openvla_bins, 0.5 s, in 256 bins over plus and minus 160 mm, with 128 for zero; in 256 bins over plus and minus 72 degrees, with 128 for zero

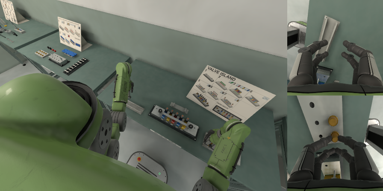R 420 298 685, 0 57 82, -59 66 -46, 11, tips 18 -14 146, 18 13 146, -18 5 144, -18 -6 144. L -118 -15 841, 0 57 82, 18 -81 56, 38, tips 18 27 147, 18 -27 147, -18 -27 147, -18 27 147. Base. Camera 783, 0 -57 -82

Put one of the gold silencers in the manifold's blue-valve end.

126 117 114 128 128 128 0 128 128 128 128 128 128 128 128 128 128 128 128 128 128 128 128 128 128 77 128 128 128 128 128 128 128 128 128 128 128 128 128 128 128
